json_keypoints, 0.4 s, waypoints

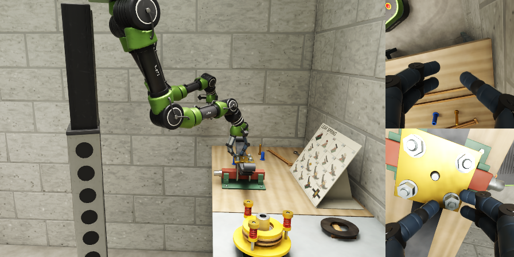R 564 -15 984, -4 0 -100, -100 -6 4, 26, tips 0 -22 146, 12 21 146, -12 21 146. L 604 482 1068, -2 -3 -100, 61 79 -3, 25, tips 0 22 146, 12 -21 146, -12 -21 146. Base. Camera -45 -1309 1435, 28 93 -23, 96 -28 1
{"right": {"points": [568.4, -15.1, 1103.6, 586.9, -13.6, 982.9, 541.4, -16.2, 984.5], "thumb": [0.0, -22.1, 145.6], "index": [11.5, 20.6, 146.4], "middle": [-11.5, 20.6, 146.4]}, "left": {"points": [606.7, 485.4, 1187.5, 618.4, 499.9, 1066.8, 590.5, 464.1, 1068.3], "thumb": [0.0, 21.6, 145.5], "index": [11.5, -20.6, 146.3], "middle": [-11.5, -21.0, 146.4]}, "base": [0.0, 0.0, 0.000]}

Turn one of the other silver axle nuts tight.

{"right": {"points": [568.3, -15.4, 1100.8, 582.4, -14.1, 980.3, 545.9, -16.2, 981.5], "thumb": [0.0, -17.4, 145.2], "index": [11.5, 16.6, 146.4], "middle": [-11.5, 16.6, 146.4]}, "left": {"points": [606.7, 485.2, 1187.5, 618.4, 499.8, 1066.8, 590.5, 464.0, 1068.3], "thumb": [0.0, 21.7, 145.2], "index": [11.5, -20.5, 146.3], "middle": [-11.5, -21.3, 146.4]}, "base": [0.1, 0.2, 0.000]}
